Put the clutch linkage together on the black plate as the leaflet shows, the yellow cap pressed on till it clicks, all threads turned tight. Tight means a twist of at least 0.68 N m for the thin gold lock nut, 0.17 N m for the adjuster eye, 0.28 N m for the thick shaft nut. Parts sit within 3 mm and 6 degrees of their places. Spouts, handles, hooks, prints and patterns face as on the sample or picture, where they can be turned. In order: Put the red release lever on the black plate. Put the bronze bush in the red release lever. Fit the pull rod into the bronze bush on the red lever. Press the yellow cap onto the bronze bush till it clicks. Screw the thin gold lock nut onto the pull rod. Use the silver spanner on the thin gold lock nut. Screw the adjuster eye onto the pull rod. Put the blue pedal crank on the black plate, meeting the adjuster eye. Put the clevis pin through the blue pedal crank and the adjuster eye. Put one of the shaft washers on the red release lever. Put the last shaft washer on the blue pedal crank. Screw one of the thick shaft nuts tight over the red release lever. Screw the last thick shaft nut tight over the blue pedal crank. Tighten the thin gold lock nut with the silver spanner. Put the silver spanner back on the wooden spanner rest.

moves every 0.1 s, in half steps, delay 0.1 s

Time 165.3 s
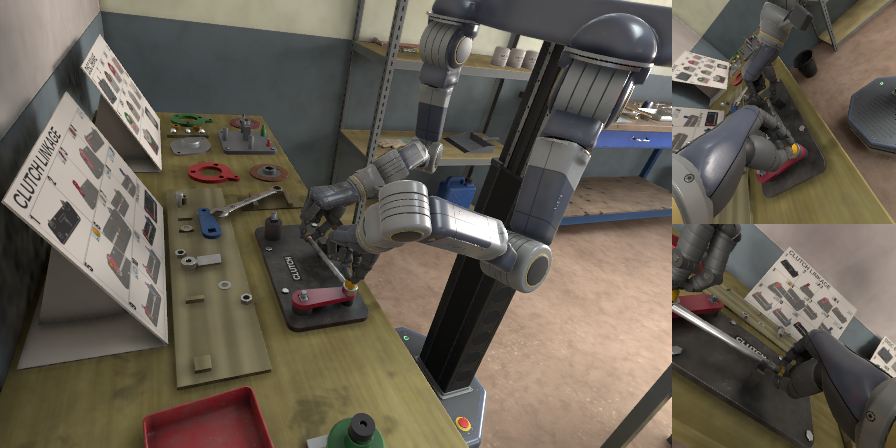C531 R504623439462590477421456458004t515534625i516562625m507544565r490541558l478541552e579602531 L526615398499600502535502406000t515459623i524445626m506446622r490458558l479459553e595596397

R501494497503500501500
R501490497505500502500
R501486497508500503500m500500499r499502499
R501484497509500505500
R501482497509500505500
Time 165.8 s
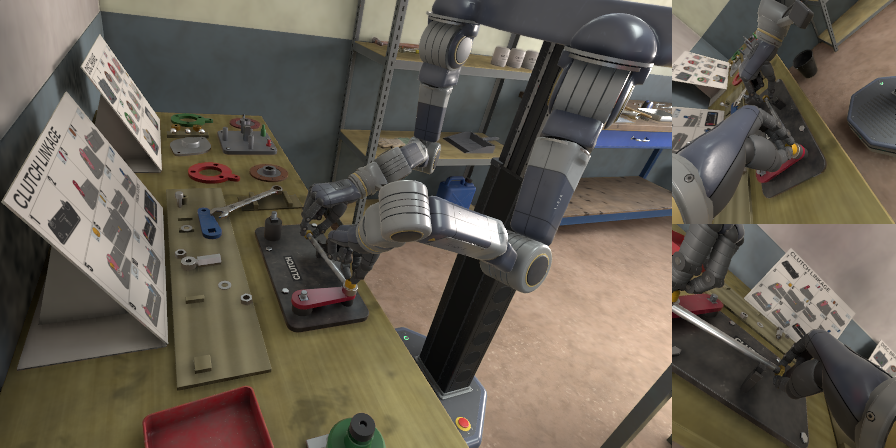C531 R504620438460590482422456456005t515534625i516562625m507545563r490543556l478542551e577602529 L526615398499600502535502406000t515459623i524445626m506447622r490458558l479459553e595596397

R501484497508500503500
R501488497506500504500
R504492500505502502500
R510496503503506501500
R513496505500508500500
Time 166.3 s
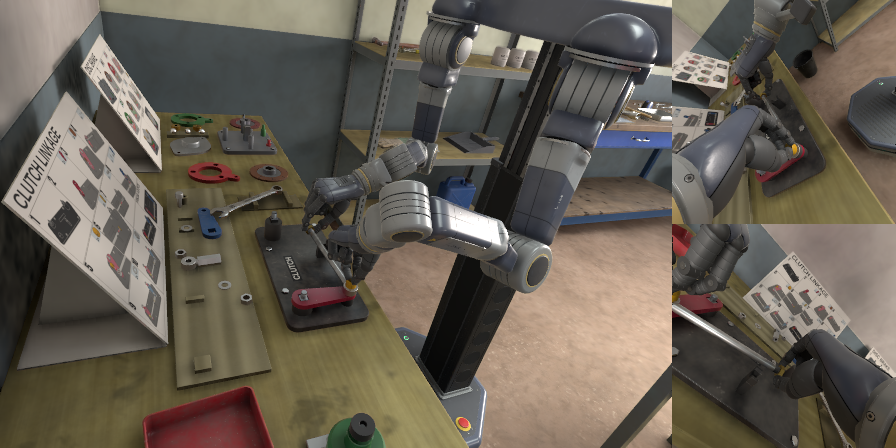C531 R505617438457589487422456455005t515534625i516562625m507545563r490543556l478542551e575602528 L526615397499600502535502406000t515459623i524445626m506447622r490458558l479459553e595596397

R516498507500510500500
R518500506500512500500
R518500506500512500500
R515500505499510498500
R510500503499506498500
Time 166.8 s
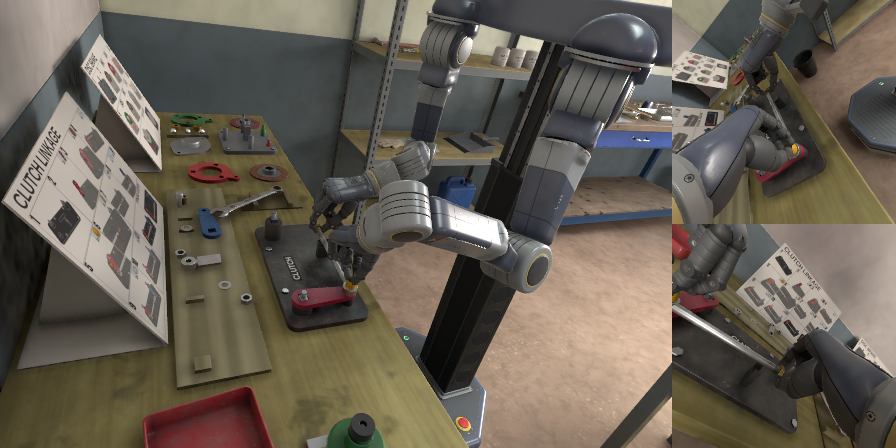C531 R509617440456589492418456464005t515534625i516562625m507545563r490543556l478542551e574602528 L526615397499600502535502406000t515460623i524446626m506447622r490458558l479459553e595596397

R505504502497502499500 Lt501497499r500500501
R501510502495502498500
R499512503492500497500
R499512503492500497500
R501512502493500499500 Lt501496499r500500499
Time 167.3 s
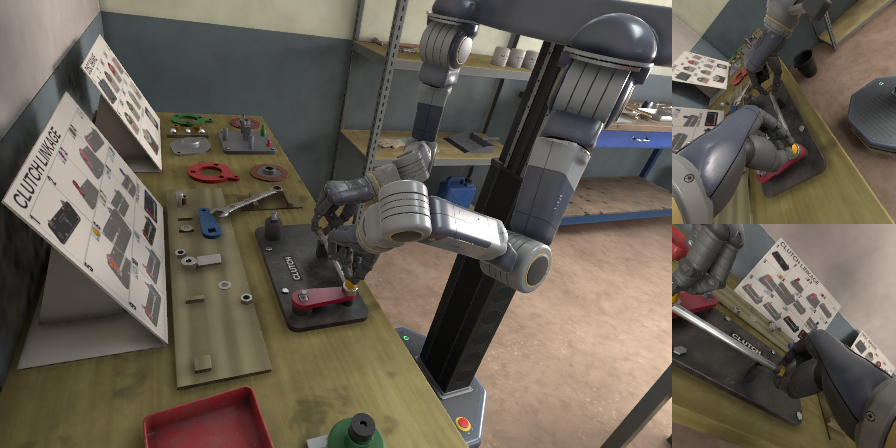C531 R510619441458590488416456467005t515534625i516562625m507545563r490543556l478542551e576602529 L526615398499600502535502406000t515459623i524445626m506447622r490458559l479459553e595596397

R500512500493500499500
R500510500495500498500
Lt501497499r500500501
hold
hold
R497498499505500485500
